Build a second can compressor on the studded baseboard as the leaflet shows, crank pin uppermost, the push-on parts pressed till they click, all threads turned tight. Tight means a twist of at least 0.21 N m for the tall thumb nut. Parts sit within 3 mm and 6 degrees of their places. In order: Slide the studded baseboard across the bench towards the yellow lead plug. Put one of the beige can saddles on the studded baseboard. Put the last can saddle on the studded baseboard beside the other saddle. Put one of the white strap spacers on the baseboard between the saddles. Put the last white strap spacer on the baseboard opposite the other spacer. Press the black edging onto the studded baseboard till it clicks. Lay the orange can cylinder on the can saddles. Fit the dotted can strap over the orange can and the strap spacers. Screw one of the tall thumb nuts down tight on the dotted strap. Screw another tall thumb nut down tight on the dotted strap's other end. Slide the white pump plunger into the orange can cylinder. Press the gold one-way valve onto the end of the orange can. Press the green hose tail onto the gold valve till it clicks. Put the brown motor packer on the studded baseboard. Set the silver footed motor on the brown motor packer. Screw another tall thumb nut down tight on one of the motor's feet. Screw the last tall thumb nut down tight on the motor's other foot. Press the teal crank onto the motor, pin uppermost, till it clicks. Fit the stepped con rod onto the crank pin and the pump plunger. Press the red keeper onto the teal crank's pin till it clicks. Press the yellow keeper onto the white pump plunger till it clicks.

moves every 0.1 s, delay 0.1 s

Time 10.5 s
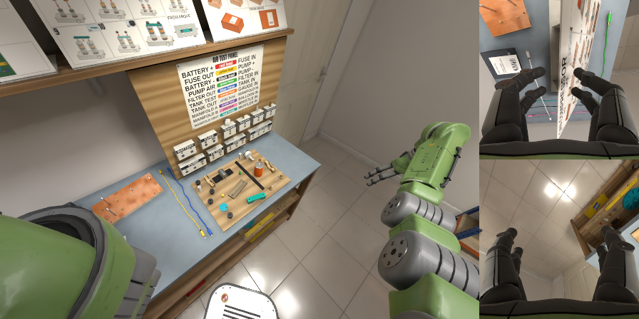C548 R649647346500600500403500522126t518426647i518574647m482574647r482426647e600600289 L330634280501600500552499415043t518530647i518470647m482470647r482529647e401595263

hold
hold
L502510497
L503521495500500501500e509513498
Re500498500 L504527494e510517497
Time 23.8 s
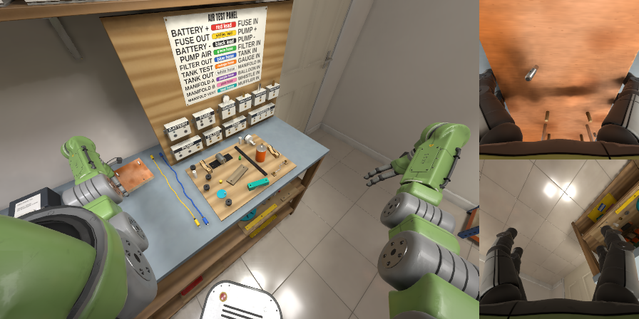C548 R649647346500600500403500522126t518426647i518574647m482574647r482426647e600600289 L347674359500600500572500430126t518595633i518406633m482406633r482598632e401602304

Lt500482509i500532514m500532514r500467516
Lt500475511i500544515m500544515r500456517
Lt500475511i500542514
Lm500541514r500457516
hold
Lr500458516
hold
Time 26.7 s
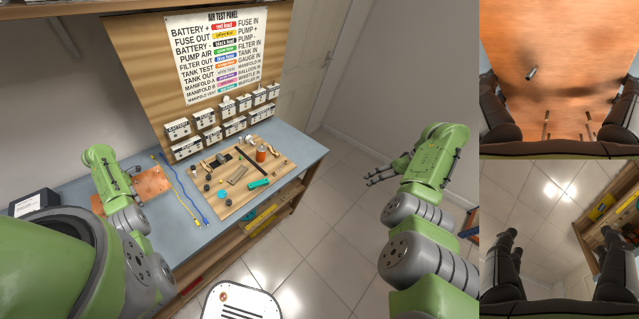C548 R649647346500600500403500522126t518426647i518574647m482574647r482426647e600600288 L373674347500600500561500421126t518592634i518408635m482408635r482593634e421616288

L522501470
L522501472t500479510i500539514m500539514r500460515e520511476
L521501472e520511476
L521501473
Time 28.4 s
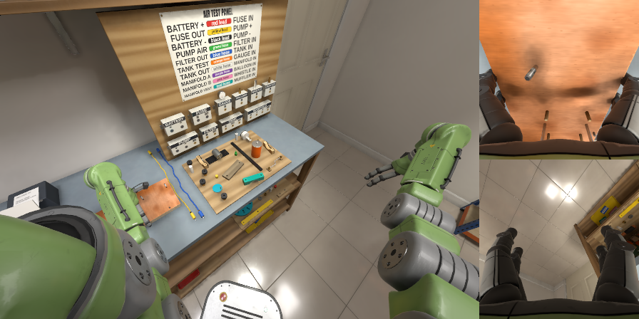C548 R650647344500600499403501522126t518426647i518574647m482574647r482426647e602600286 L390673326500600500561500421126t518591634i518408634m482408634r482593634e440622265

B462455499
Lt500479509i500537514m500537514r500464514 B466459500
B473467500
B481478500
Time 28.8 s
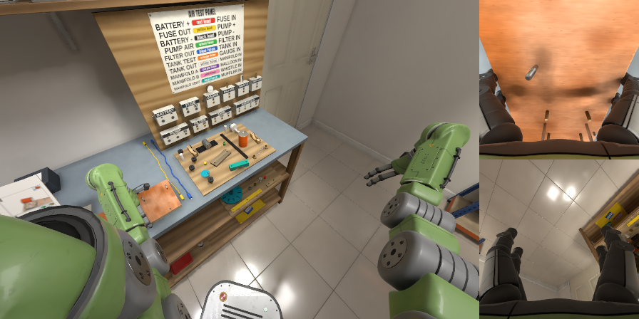C548 R649647347499600500403499522126t518426647i518574647m482574647r482426647e598600290 L389673327500600500561500421126t518591634i518408634m482408634r482593634e437622269

Lt500480509i500536514m500536514r500466514 B491490500
hold
hold
Li500534513m500534513
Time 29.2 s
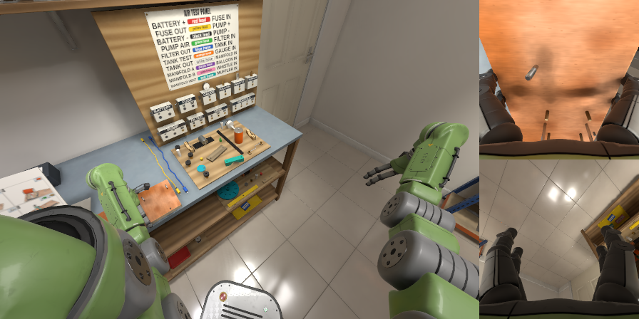C548 R648647347500600500403500522126t518426647i518574647m482574647r482426647e598600291 L389673328500600500561500421126t518591634i518408635m482408635r482593634e436622270

L499501500t500478510i500535513m500535513r500463515
Li500536513r500461515
Lt500477511m500536514
hold
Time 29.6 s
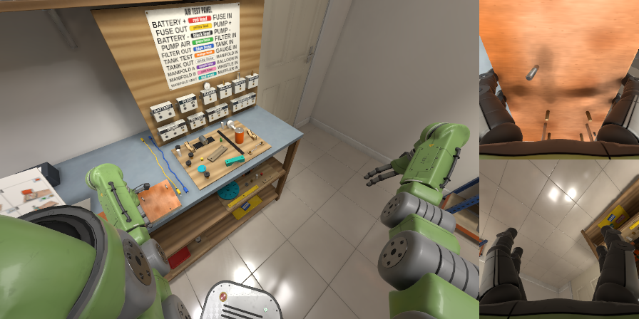C548 R649647346500600500403500522126t518426647i518574647m482574647r482426647e599600289 L389673327500600500561500421126t518592633i518409635m482409635r482594634e438622268

hold
R487499487500499499500 L499500499t500486507i500521510m500521510r500477512
R475500477501499499500 Lt500498501i500503502m500503502r500496502
R474502477502499499500 Lt500501499i500499500m500499500r500501500
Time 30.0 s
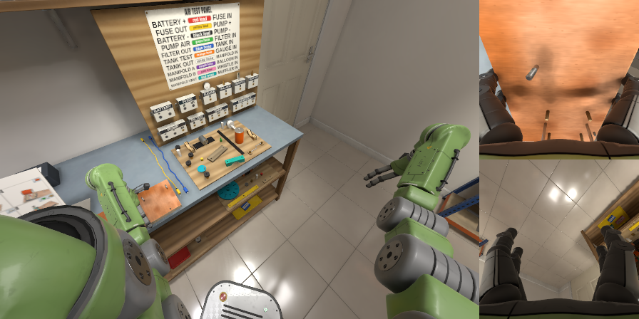C548 R646647343501600500402501522126t518426647i518574647m482574647r482426647e598604288 L389673327500600500561500421126t518592633i518409635m482408635r482594633e438622268

R481500483 L499499500t500501499i500499500m500499500r500502500
R484500486500499500500 Lt500502498i500499500m500499500r500502499
R484500486500499500500 L499498500t500502498i500498499m500498499r500502499
R485500486501499500500 Lt500506496i500492495m500492495r500506496
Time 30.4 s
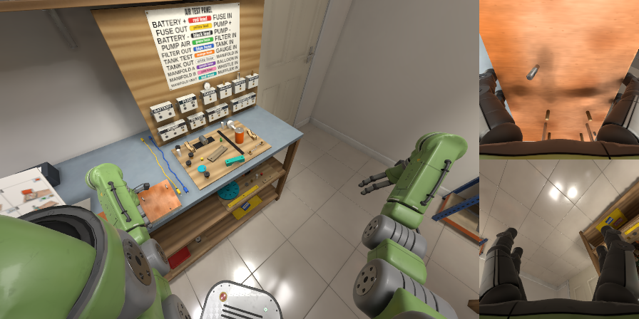C548 R638648336502600502402502520126t518426647i518574647m482574647r482426647e592615281 L389673327500600500561500421126t518595631i518406634m482405634r482598632e438622268

R485500486501499500500 L500499499t500506496r500506496
R480501481501498499500 L500495499r500503497
R470502472502498498500 L500487499r500499500
R461504464502498498500 L500480498r500499500
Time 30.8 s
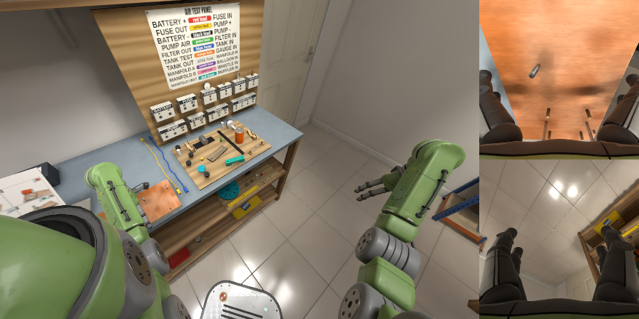C548 R631649329504600505402503518126t518426647i518574647m482574647r482426647e585618274 L389671327500600500561500421126t518601627i518398629m482398629r482602628e438622268

R457506461502497498500 L499472498e497492504
R458509462502497498500 L499467499e496492506
R467513469501498499500 L499468500e495491506
R478514479500499500500 L500475500e496491505
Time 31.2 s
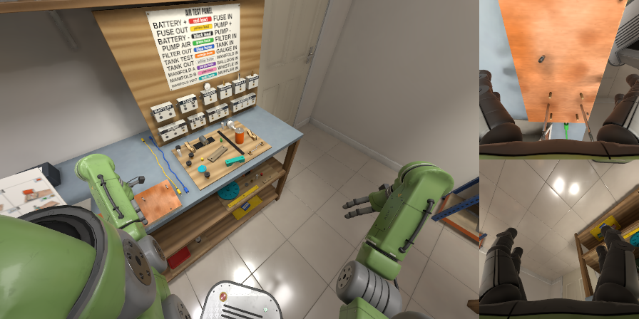C548 R614652314508599510401507515126t518426647i518574647m482574647r482426647e569625257 L390660327500600501561501421126t518601627i518398629m482398629r482600630e437619269

R489510490 L501486500
hold
hold
hold
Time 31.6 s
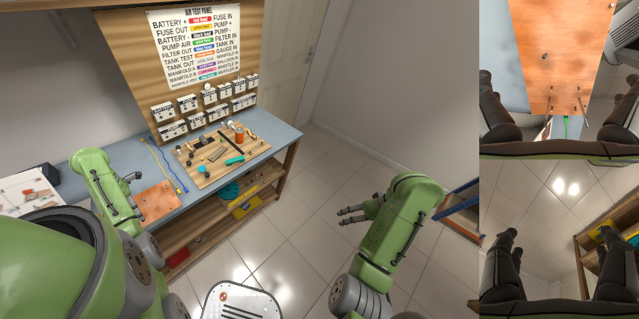C548 R610655310508599509401506514126t518426647i518574647m482574647r482426647e563629251 L390655327500600500561500421126t518601627i518398629m482398629r482600630e436616270

Re494483492
Re494483492
R500500498 L499500500
R500500498
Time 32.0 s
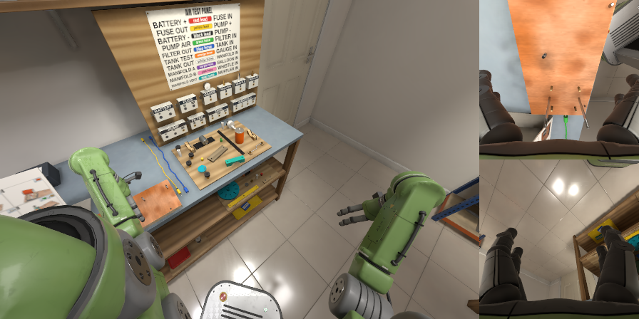C548 R610655310508599509401506514126t518426647i518574647m482574647r482426647e564629251 L390655327500600500561500421126t518601627i518398629m482398629r482600630e436616270

hold
hold
R500499499 L500499499
R500493499e500494500 L500493499e500494500
R500485499e500486500 L500485499e500486500
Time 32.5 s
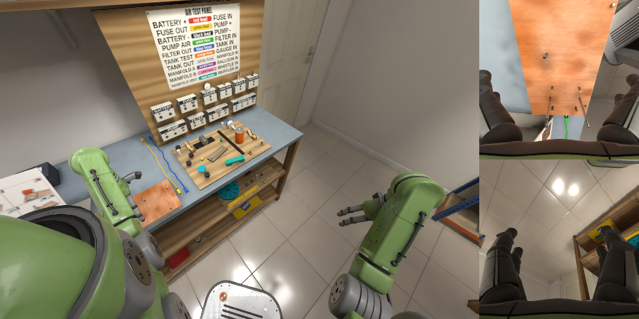C548 R610655310508599509401506514126t518426647i518574647m482574647r482426647e564629250 L389655327500600500561500421126t518601627i518398629m482398629r482600630e436616271

R500477499e500478500 L500477499e500478500
R500473498e500474500 L500473498e500475500
R500472499e500474500 L500472498e500474500
R500475499e500476500 L500475499e500476500
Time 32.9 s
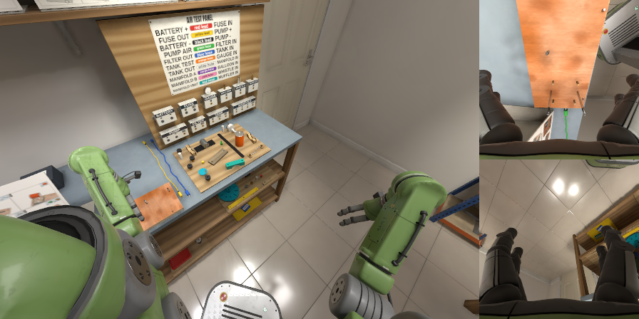C548 R610654310508599509401506514126t518426647i518574647m482574647r482426647e563628250 L389654327500600500561500421126t518601627i518398629m482398629r482600630e436615270

R500479499e500480500 L500479500e500479500
R500486499e499486499 L500486500e501484500
Le500493500
hold
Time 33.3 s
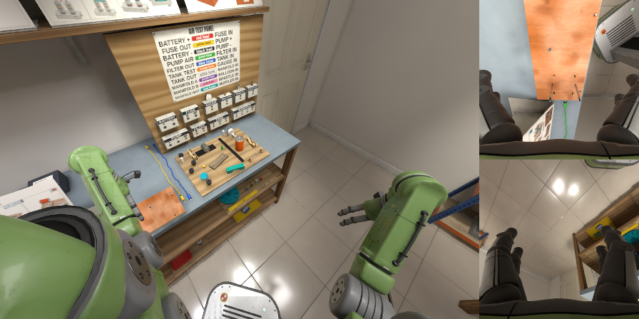C548 R610654310508599509401506514126t518426647i518574647m482574647r482426647e563628250 L389654327500600500561500421126t518601627i518398629m482398629r482600630e436615271

hold
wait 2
Lt500500501r500502498
Lt500495505i500506505m500506505r500497503
Lt500485513i500515512m500516512r500487510
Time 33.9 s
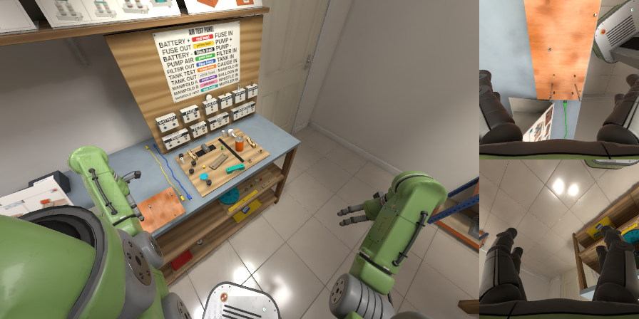C548 R610654310508599509401506514126t518426647i518574647m482574647r482426647e563628250 L389654327500600500561500421126t518601627i518398629m482398629r482599630e436615271

Lt500478516i500523515m500524515r500478514
Lt500479513i500522513m500522513r500478513
Li500515508
Lt500494503
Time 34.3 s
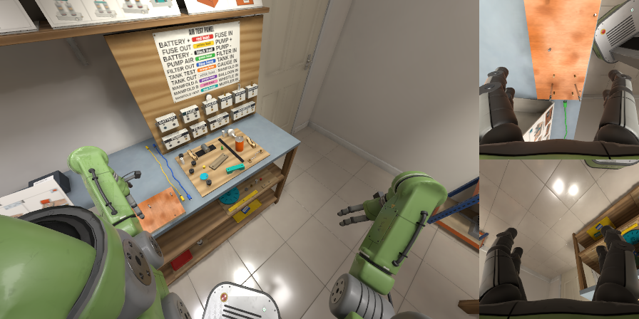C548 R610654310508599509401506514126t518426647i518574647m482574647r482426647e563628250 L389654327500600500561500421126t518580644i518419643m482419643r482581643e436615271

Li500503501
hold
B501499501
B504496505
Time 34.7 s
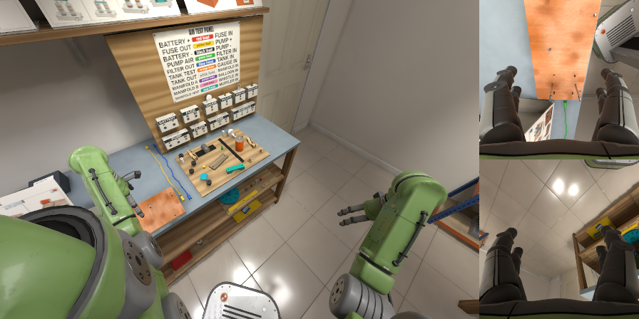C548 R610654310508599509401506514126t518426647i518574647m482574647r482426647e563628250 L389654327500600500561500421126t518574647i518426647m482425646r482575646e436615271

B510492512
B516486519
B522481526
B528476533
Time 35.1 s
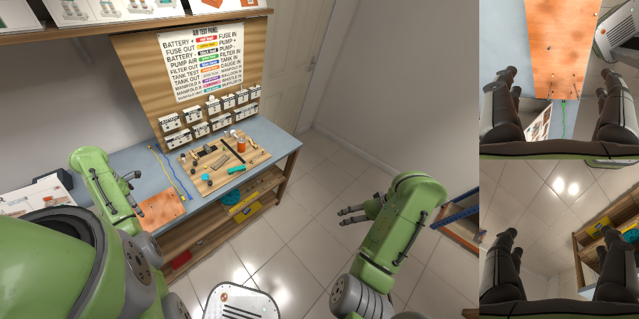C548 R610653310508599510401507514126t518426647i518574647m482574647r482426647e565628252 L390655328500600500561500421126t518574647i518426646m482426646r482574646e437615272

B533472539
B538467545
B542464550
B546462555
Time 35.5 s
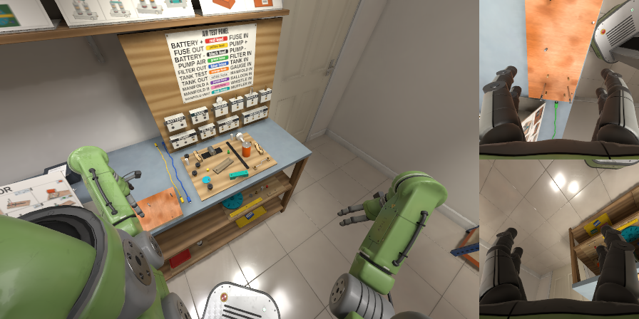C548 R610654310508599509401506514126t518426647i518574647m482574647r482426647e564628251 L389654328500600500561500421126t518574647i518426646m482426646r482574646e436615271

L501500500 B550459559
B553457562
B555455564
B556454566
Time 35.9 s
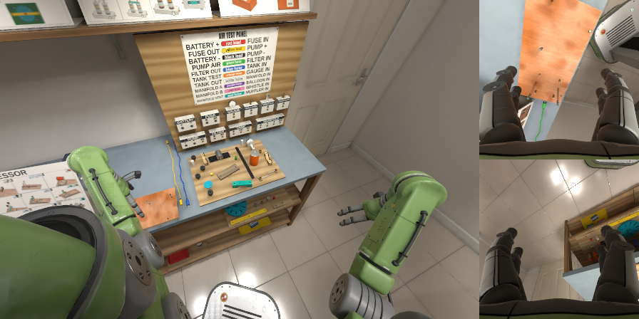C548 R610654310508599509401506514126t518426647i518574647m482574647r482426647e564628251 L389654328500600500561500421126t518574647i518426646m482426646r482574646e436615271

B556453566
B558453567
B557454566
B555456564
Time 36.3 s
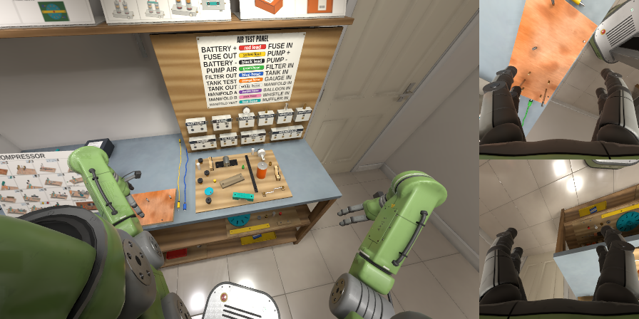C548 R610654310508599509401506514126t518426647i518574647m482574647r482426647e563628251 L389654328500600500561500421126t518574647i518426646m482426646r482574646e436615271

B553456563
B550459559
B547461555
B543464551
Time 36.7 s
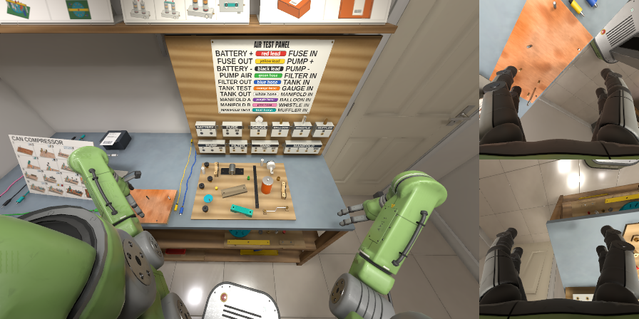C548 R609654310507599509401506514126t518426647i518574647m482574647r482426647e563628250 L389654327500600500561500421126t518574647i518426646m482426646r482574646e435615270

B539467546
B534471540
B528475534
B522480528
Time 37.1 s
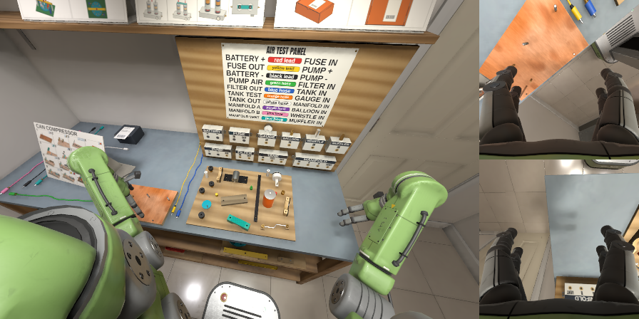C548 R609654310507599509401506514126t518426647i518574647m482574647r482426647e562628250 L389654327500600500561500421126t518574647i518426646m482426646r482574646e435615270

B517485521
B511491513
B505496506
hold
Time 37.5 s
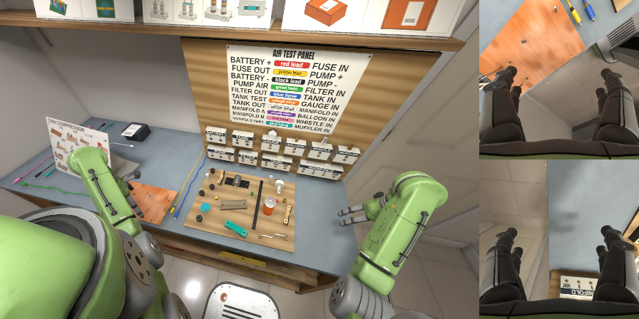C548 R609654309507599509401506514126t518426647i518574647m482574647r482426647e562628249 L389654327500600500561500421126t518574647i518426646m482426646r482574646e435615270

hold
hold
hold
hold
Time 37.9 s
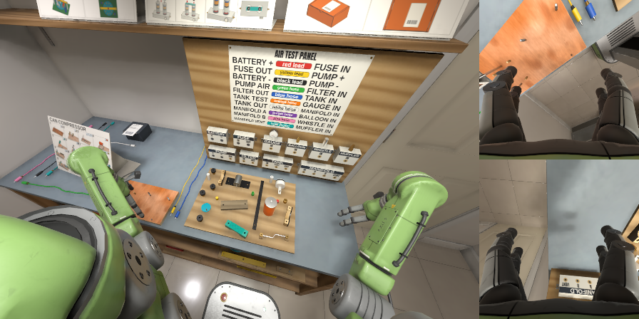C548 R610654310508599509401506514126t518426647i518574647m482574647r482426647e564628251 L389654327500600500561500421126t518574647i518426646m482426646r482574646e437615271

L514498509500506500500t500496500i500505500m500505500r500495500e503502503
L528497517500512500500t500490500i500510500m500511500r500489500e507503505
L542497522500518500500t500489500i500512500m500512500r500488500e511502504
L550497523500521500500t500490500i500511500m500511500r500489500e514500503
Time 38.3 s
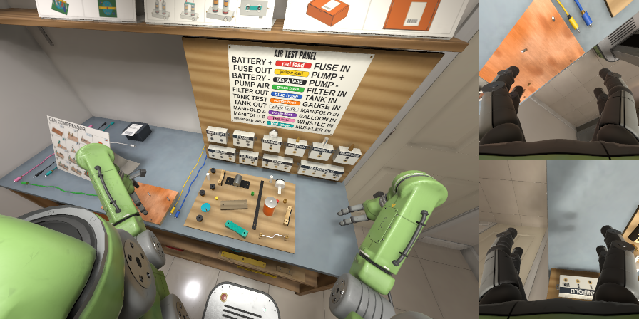C548 R610654310508599509401506514126t518426647i518574647m482574647r482426647e563628250 L395654331500600500554500416121t518569647i518432647m482431647r482569647e437615271

L555497521500523500500t500493500i500511500m500511500r500488500e514499503
L557497520500525499500t500495500i500512500m500511500r500488500e514500503
L558497518501525499500t500495500i500511500m500511500r500489500e513500504
L558497516501525499500t500494500i500511500m500511500r500488500e513499505
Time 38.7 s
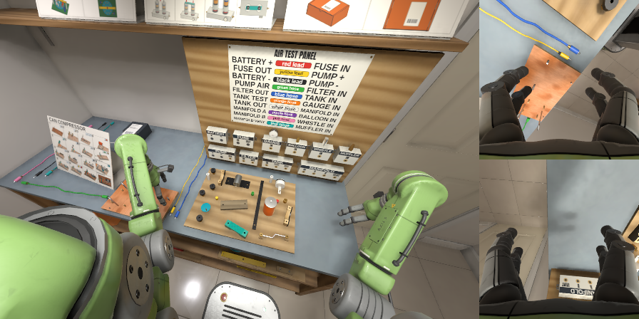C548 R610654310508599509401506514126t518426647i518574647m482574647r482426647e563628250 L417653341499600500523500403095t518557647i518446647m482446647r482553647e443616273

L558498513500525499500t500492500i500512500m500511500r500488500e513499505
L559498511500525499500t500492500i500512500m500511500r500488500e513499507
L560498509500526499500t500491500i500512500m500512500r500488500e514500508
L560498507500526499500t500491500i500512500m500512500r500488500e514500509
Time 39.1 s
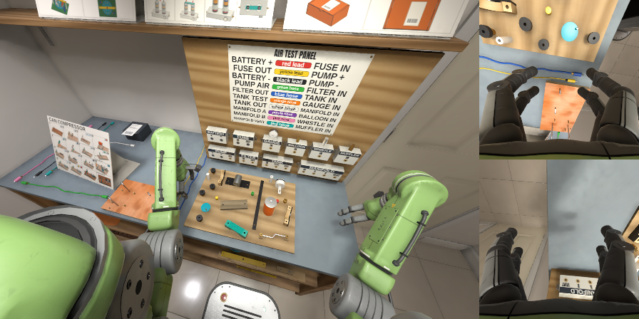C548 R610653310508599509401506514126t518426647i518574647m482574647r482426647e563627250 L442652347499600500487500401072t518549647i518460647m482459647r482539647e449615275

L560498505500526499500t500491500i500512500m500512500r500488500
L560498503500526499500t500490500i500505500m500505500r500495500
L560498500500526498500t500488500i500505500m500506500r500495500
L560498498500527498500t500488500i500503500
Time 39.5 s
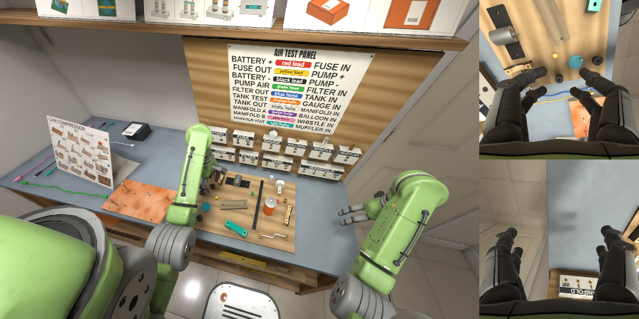C548 R610653310508599509401506514126t518426647i518574647m482574647r482426647e563627250 L467651350499600500451499413048t518537647i518473647m482472647r482527647e456615278

L560499496500528499500t500497499i500507499m500507499r500493499
L560498495500528499500t500489496i500519494m500519494r500482494
L559499492500528499500t500497499i500502499m500503499r500498499e522493507
L559499491500528499500t500491498i500508497m500508497r500493497e523490506
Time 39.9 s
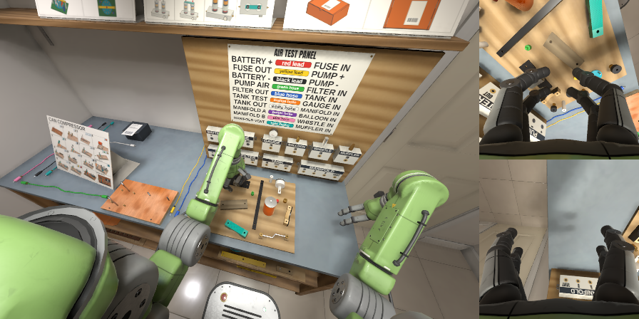C548 R610653310508599509401506514126t518426647i518574647m482574647r482426647e563627250 L493650349499600500421499439029t518526646i518481645m482481645r482518645e464614282

L559498489501529499500t500502502i500490503m500490503r500510503e524490505
L558499487501530499500m500492502e526492506
L558499486500530499500e528494506
L558500485500530499500
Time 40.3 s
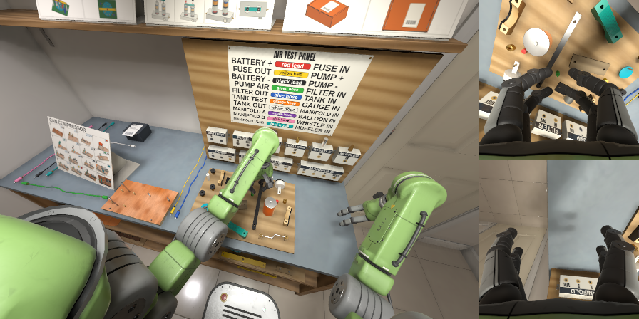C548 R610654310508599509401506514126t518426647i518574647m482574647r482426647e563628250 L518652344499600500403499478027t518523646i518479646m482479646r482521646e475610284

L557500483500529498500
L555502482500528498500
L548510481500525499500
L537521482500521499500
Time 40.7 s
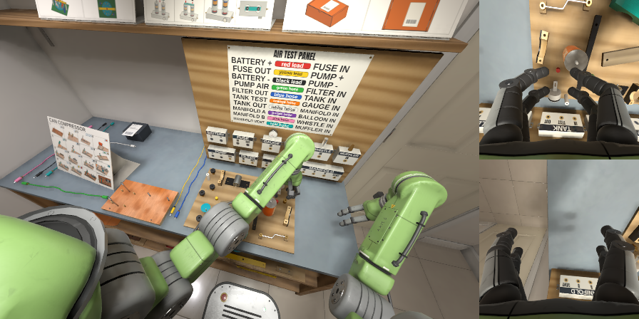C548 R609654310508599509401506514126t518426647i518574647m482574647r482426647e563628250 L542652338499600500402499520032t518524647i518476647m482476646r482524647e488608287

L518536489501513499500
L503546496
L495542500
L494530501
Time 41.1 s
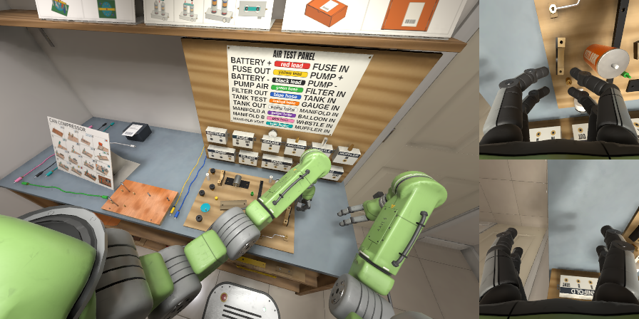C548 R609654310507599509401506514126t518426647i518574647m482574647r482426647e562628250 L553666333499600500408499540032t518524647i518476647m482476646r482524647e493615286

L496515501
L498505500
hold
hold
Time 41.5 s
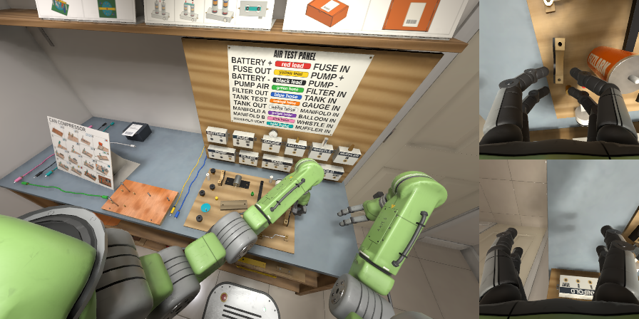C548 R609654310508599509401506514126t518426647i518574647m482574647r482426647e563628250 L552674333500600500408500540032t518524647i518476647m482476646r482524647e492619285

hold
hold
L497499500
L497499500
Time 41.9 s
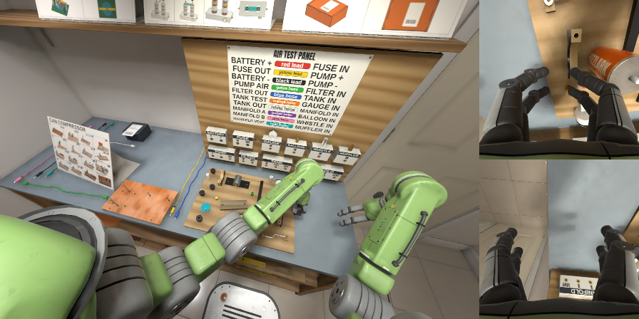C548 R609654310507599509401506514126t518426647i518574647m482574647r482426647e563628250 L552674333500600500408500539032t518524647i518476647m482476646r482524647e492619285

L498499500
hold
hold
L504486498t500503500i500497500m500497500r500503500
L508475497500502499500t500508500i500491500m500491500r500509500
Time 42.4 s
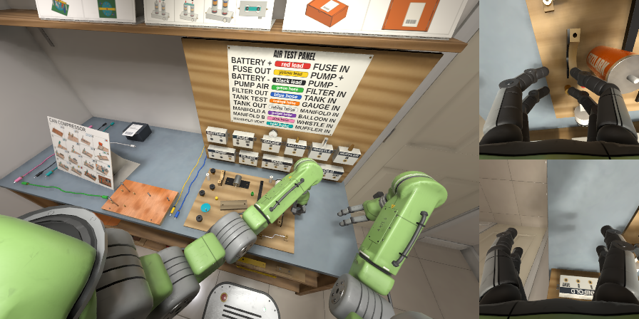C548 R609654310507599509401506514126t518426647i518574647m482574647r482426647e563628250 L551674333500600500408500539032t518524647i518476647m482476646r482524647e492619285

L506475495499512498500t500513500i500486500m500486500r500514500e505492502
L500485493499523498500t500516500i500483500m500483500r500517500e500501500
L496492492499530498500t500517500i500482500m500482500r500518500e496506498
L494496493500532497500t500518500i500482500m500482500r500518500
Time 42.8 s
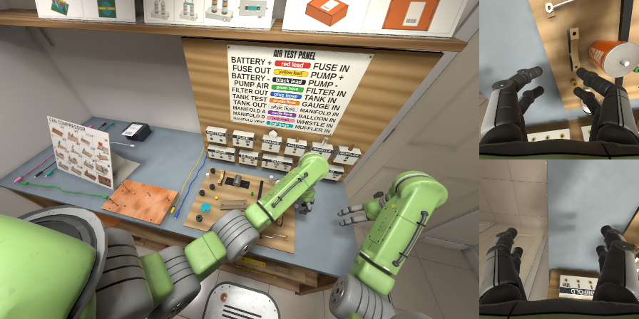C548 R609654310507599509401506514126t518426647i518574647m482574647r482426647e563628250 L554665332502600500416502554058t518537647i518463647m482463646r482537647e493616285

L494499493500532497500t500514500i500485500m500485500r500515500
L494500493500532497500
L494501493500532497500
L494502494501533496500
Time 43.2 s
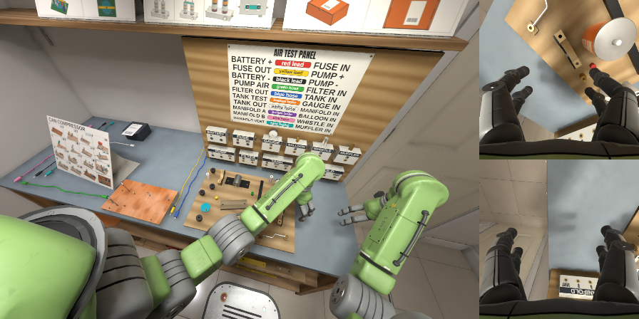C548 R609653310508599509401506514126t518426647i518574647m482574647r482426647e563627250 L552664329506600498450505586095t518556647i518444647m482444647r482556647e490620283

L494503494502532496500
L494504495502532496500
L494505495502531496500
L495506496502530497500
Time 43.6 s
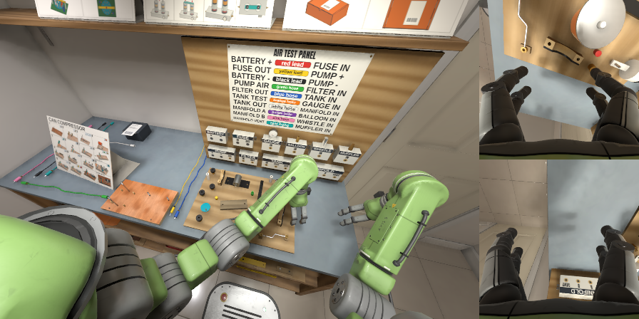C548 R609653310507599509401506514126t518426647i518574647m482574647r482426647e563627250 L550665327510599496496504600097t518556647i518443647m482443647r482557647e487624282

L496509496502524497500
L498509498501517498500
L498506499501508499500
hold
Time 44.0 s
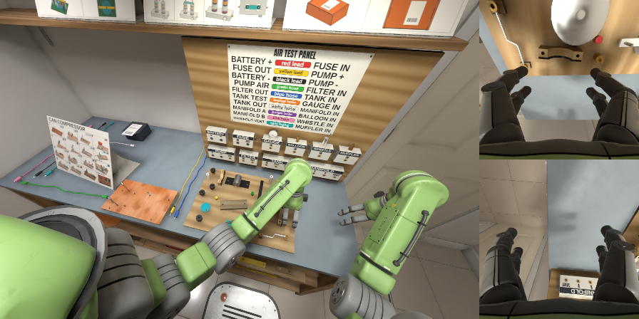C548 R609653310507599509401506514126t518426647i518574647m482574647r482426647e563627250 L549669325512599495531501595097t518557647i518443647m482443647r482557647e485628281

hold
hold
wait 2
L500499499
hold
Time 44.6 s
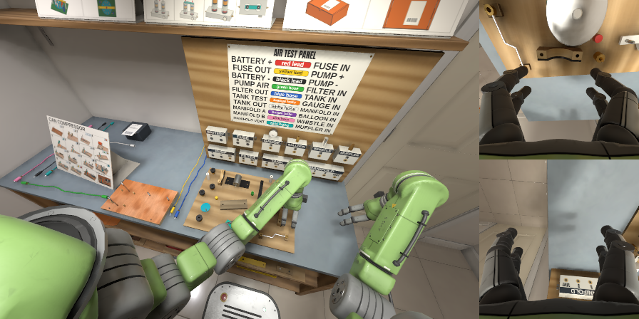C548 R609653310507599509401506514126t518426647i518574647m482574647r482426647e563627250 L549669326513599495533500595097t518557647i518443647m482443647r482557647e484628280

hold
hold
L493509500
L488518502
L489524502500501500500
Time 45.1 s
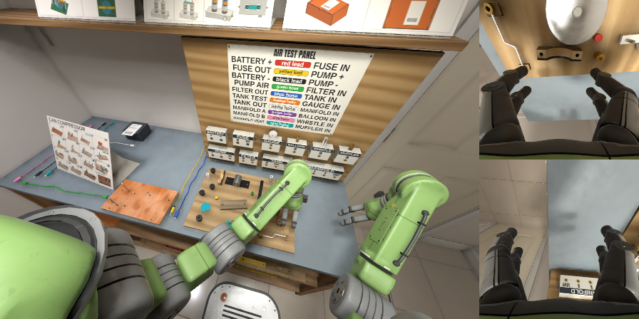C548 R609653310507599509401506514126t518426647i518574647m482574647r482426647e563627250 L549670326513599495533500595097t518557647i518443647m482443647r482557647e484629280

L494522501
L498519499
L500513499
L500506499
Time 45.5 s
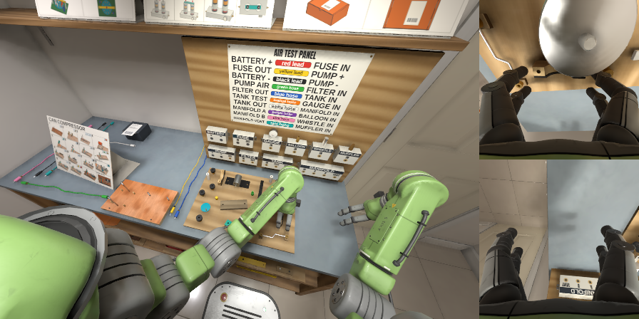C548 R610653310508599509401506514126t518426647i518574647m482574647r482426647e563627250 L546680326513599495533501594097t518557647i518443647m482443647r482557647e482633279

hold
hold
Lt500494500i500501500m500503500r500498500
L499500499t500492500i500504500m500505500r500496500
Lt500494500m500505500
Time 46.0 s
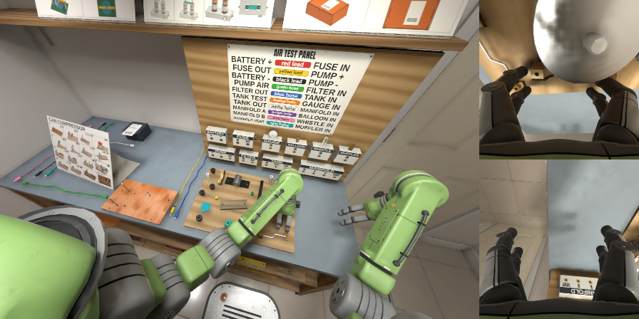C548 R609653310508599509401506514126t518426647i518574647m482574647r482426647e563627250 L546682326513599495533500594096t518555647i518443647m482443647r482557647e481634279

Lt500499500i500504500m500505500r500496500
Li500504500m500505500r500496500
Li500504500m500505500r500496500
Lt500499500i500504500m500505500r500496500
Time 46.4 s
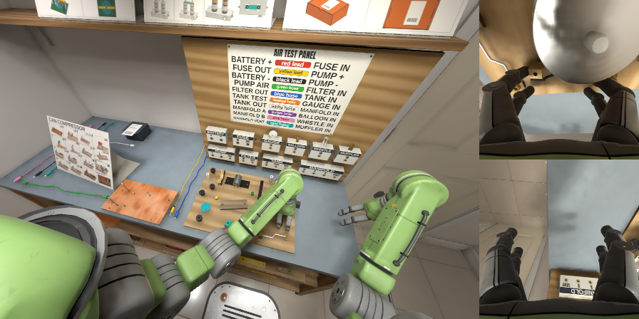C548 R609653310507599509401506514126t518426647i518574647m482574647r482426647e563627250 L546682326513599495533500594086t518550647i518448647m482450647r482552647e481634279

Lt500497500i500504500m500505500r500496500
Li500499500m500505500r500496500
Lt500501500i500499500m500505500r500496500
Lm500505500r500495500
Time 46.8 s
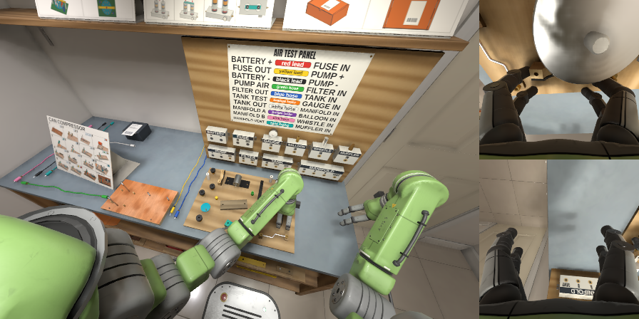C548 R609653310507599509401506514126t518426647i518574647m482574647r482426647e563627250 L546682326513599495533500594084t518550647i518450647m482456647r482547647e481634279

Lm500505500r500495500
Lm500505500r500495500
Lm500505500r500495500
Lm500505500r500495500
